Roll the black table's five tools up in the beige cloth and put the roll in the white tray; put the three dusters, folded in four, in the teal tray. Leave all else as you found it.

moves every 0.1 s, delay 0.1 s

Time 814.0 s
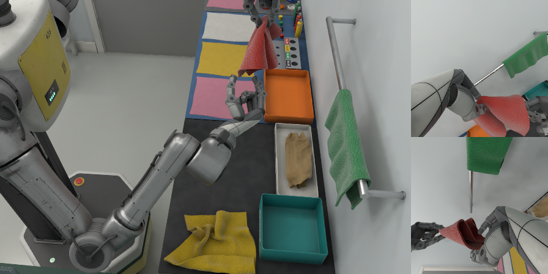C550 R528659423493455589593530522025t514522634i516579635m507547580r489543572e436722345 L538630440513599499401513509000t517461634i518441635m507452568r489453561e473596523

Lt502483494
Lt502484494
Lt502484494
R499498502 Lt502483494
R499498503 Lt502483494
R499497505 Lt502483494
R498496506 Lt502484494
R498495508 Lt502484494
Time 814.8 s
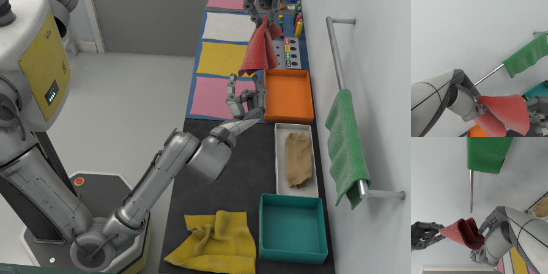C550 R528659424493455589593530522025t514522634i516579635m507547580r489543572e436722346 L538630440513599499401513509000t517461634i518441635m507452568r489453561e473596523

R498495509 Lt502483494
R499495509 Lt502483494
R499495509 Lt502483494
R499495508 Lt502484494
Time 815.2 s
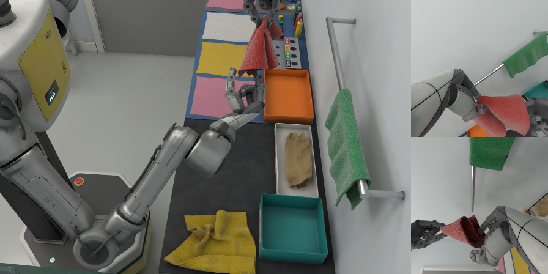C550 R528657427493455589593530522025t514522634i516579635m507547580r489543572e438721348 L538630440513599499401513509000t517460634i518441635m507452568r489453561e473596523

R498495508 Lt502484494
Lt502483494
R499498503 Lt502483494
Lt502483494
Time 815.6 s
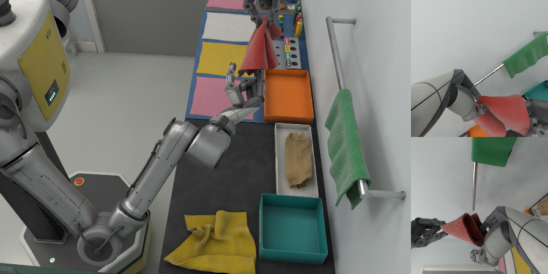C550 R527656430493455589593530522025t514522634i516579635m507547580r489543572e439721349 L538630440513599499401513509000t517461634i518441635m507452568r489453561e473596523

Lt502484494
R498499501 Lt502484494
Lt502483494
Rt500501500i500499500 Lt502483494
Rt501505500i500496500 Lt502483494
Lt502484494
Ri500496500 Lt502484494
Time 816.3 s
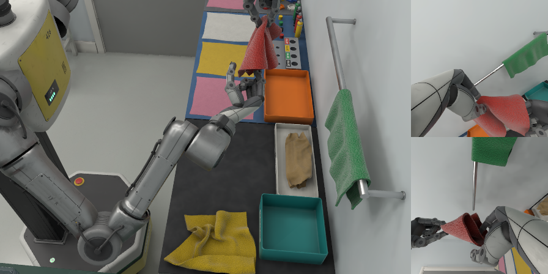C550 R527656430493455589593530522021t514524634i517577635m507547580r489543572e439722349 L538630440513599499401513509000t517461634i518441635m507452568r489453561e473596523

Rt501503500i500496500 Lt502483494
Ri499496500 Lt502483494
Rt500503500i499496500 Lt502483494
Ri500496500 Lt502484494
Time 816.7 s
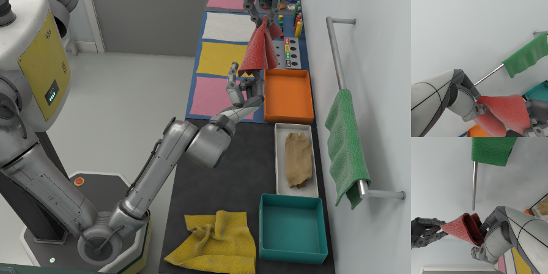C550 R527656430493455589593530522015t515528634i516573635m507547580r489543572e439722349 L538630440513599499401513509000t517460634i518441635m507452568r489453561e473596523

Rt500503500i500495500 Lt502484494
Ri500495500 Lt502483494
Rt500503500i500495500 Lt502483494
Rt501503500i501495500 Lt502483494
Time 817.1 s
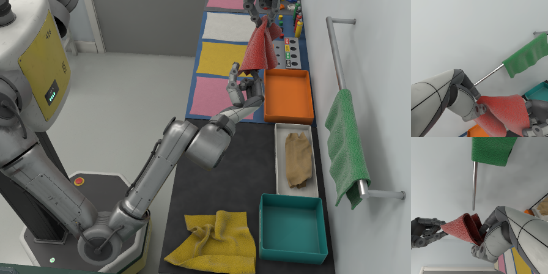C550 R527656430493455589593530522010t515531634i516568636m507547580r489543572e439722349 L538630440513599499401513509000t517461634i518441635m507452568r489453561e473596523

Ri501495500 Lt502484494
Rt501503500i501495500 Lt502484494
Rt500503501i500495500 Lt502483494
Rt500503501i500495500 Lt502483494
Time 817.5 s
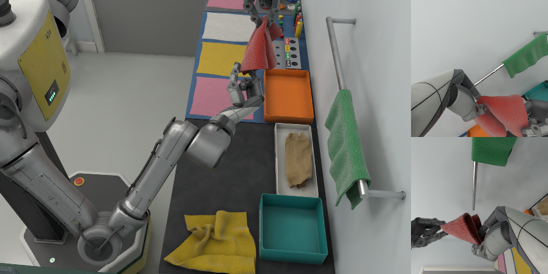C550 R527656430493455589593530522004t516534634i518562636m507547580r489543572e439722349 L538630440513599499401513509000t517461634i518441635m507452568r489453561e473596523

Rt501504500i501494500 Lt502483494
Rt501506500i501494499 Lt502484494
Rt501506500i501493499 Lt502484494
Rt501506500i501494498 Lt502483494
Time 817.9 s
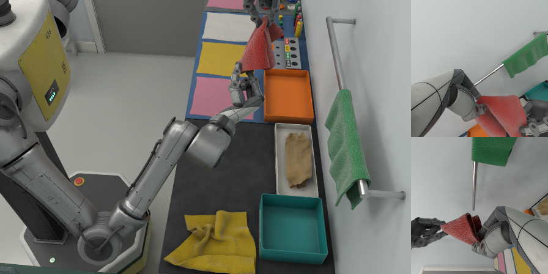C550 R527656430493455589593530522000t516537635i518558636m507547580r489543572e439722349 L538630440513599499401513509000t517461634i518441635m507452568r489453561e473596523

Rt501508499 Lt502483494
Rt501509498i501494498 Lt502483494
Rt502518495i502486495m500500497r500500497 Lt502484494
Rt503524492i503480492 Lt502484494
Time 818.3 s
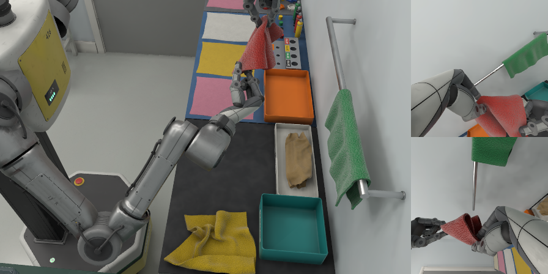C550 R527656430493455589593530522000t516537636i518556636m507547580r489543572e439722349 L538630440513599499401513509000t517461634i518441635m507452568r489453561e473596523

Rt503525491i504479491m500500496r500500497 Lt502483494
Rt503524491m500500497r500500497 Lt502483494
Rt503523492m500500497r500500497 Lt502483494
Rt503523492m500500497r500500497 Lt502484494
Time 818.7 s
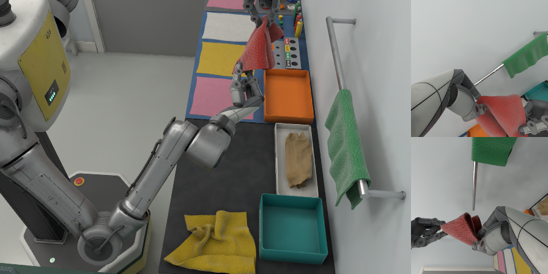C550 R527656430493455589593530522000t517539635i518556636m507547576r489543568e439722349 L538630440513599499401513509000t517460634i518441635m507452568r489453561e473596523

Rt503523492m500500497r500500497 Lt502484494
Rt503524491i504477490m500500497r500501497 Lt502482494i503518493
R499499499499500500500t503525491m500500497r500501497 L499500501499500500500t502481493
R500499497497500499500t503526491i504476490m500500497r500501497 L499502501497501500500t502481493i504519492
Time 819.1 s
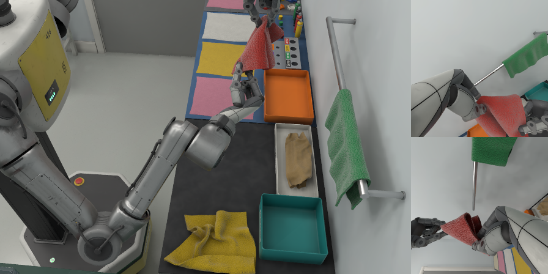C550 R527656430493455589593530522000t517539635i518556636m507547572r489544564e439722349 L538630440513599499401513509000t517461634i518442635m507452568r489453561e473596523

R501500492494501496500t503526490i504476489m500500497r500501498 L499506502493501501500t502480493
R502501488491501495500t503526490m500501498 L499510503489501502500t502480493
R502502485489501494500t503526490r500502499 L499513504486502502500t502481493
R502502484488501493500t503525490m500501499 L499514504485502503500t502482493
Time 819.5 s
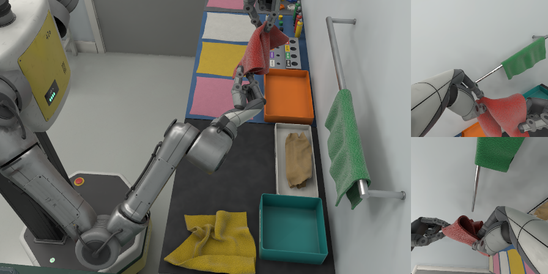C550 R528657426492465593594527518000t517540635i518556636m507548568r489545561e440717343 L538633440511598487401513509000t517459634i526443635m507452568r489453561e474602530

R502502483487502493500t503525490 L499516503485502503500t501482493e503521523
R502503483486502493500t503525490 L499517502485502503500t501482493
R502503482485502493500t503525490 L499519499486502503500t501482493
R502504482484502494500t503525490 L499522496486501503500t501482493
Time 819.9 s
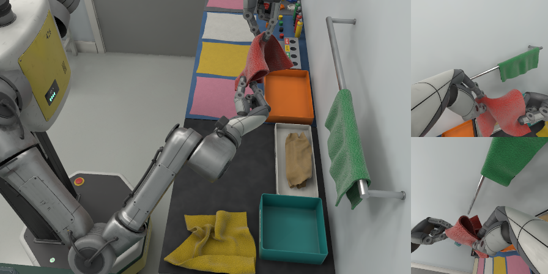C550 R530659418492484598597520511000t517540635i518556636m507549568r489547560e439710334 L538640440507594466401510509000t517459634i526443635m507452568r489453561e475610540

R502505482483503495500t503525491 L499524494487501502500t501482493
R501505483482503495500t503525491 L499524494488501502500t501482493
R501504483482502495500t503525491 L499524493488501502500t501482493
R501504483483502495500t503525491 L498525492488501502500t501482493
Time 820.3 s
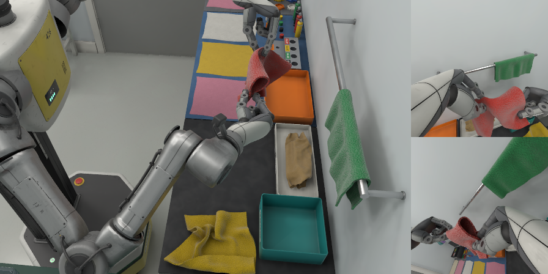C550 R531663411496510599599514503000t517539635i518556636m507549568r489547560e439701326 L538650436503586450401508509000t517459634i526443635m507452568r489453561e477620544

R501504484483503495500t503525490 L499525492488501502500t501482493
R501505484483503495500t503525490 L499525492488501502500t501482493
R501505485484502496500t503525490 L498526490488501502500t501482493
R500505486484501497500t503525491 L498528488489501502500t501482493
